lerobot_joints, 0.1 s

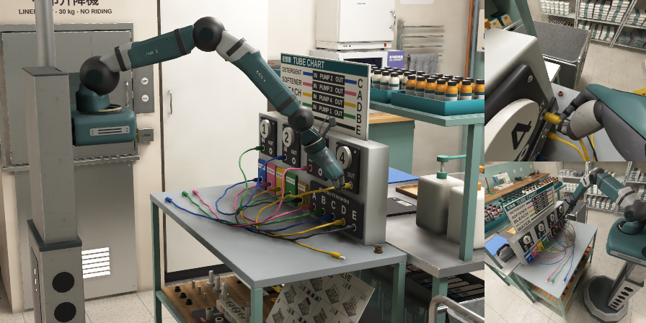R joints 29 63 75 14 77, 687 -312 179, 51 39 -77, 0 -89 -45, 0, tips 14 38 124, 16 56 125, 6 44 64. Torso joints 879. Camera -391 -2022 707, 40 89 -22, 91 -41 0
{"j1.pos": 29.4, "j2.pos": 63.3, "j3.pos": 74.8, "j4.pos": 14.1, "j5.pos": 77.4, "grip.pos": 0, "thumb_x.pos": 14.2, "thumb_y.pos": 37.9, "thumb_z.pos": 123.8, "index_x.pos": 16.0, "index_y.pos": 56.3, "index_z.pos": 125.4, "middle_x.pos": 6.2, "middle_y.pos": 44.3, "middle_z.pos": 63.7, "t1.pos": 879.5}

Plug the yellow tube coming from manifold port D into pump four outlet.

{"j1.pos": 28.8, "j2.pos": 64.2, "j3.pos": 72.8, "j4.pos": 14.7, "j5.pos": 77.5, "grip.pos": 0, "thumb_x.pos": 17.7, "thumb_y.pos": 58.9, "thumb_z.pos": 115.8, "index_x.pos": 20.5, "index_y.pos": 33.8, "index_z.pos": 115.9, "middle_x.pos": 6.1, "middle_y.pos": 45.2, "middle_z.pos": 62.6, "t1.pos": 879.5}
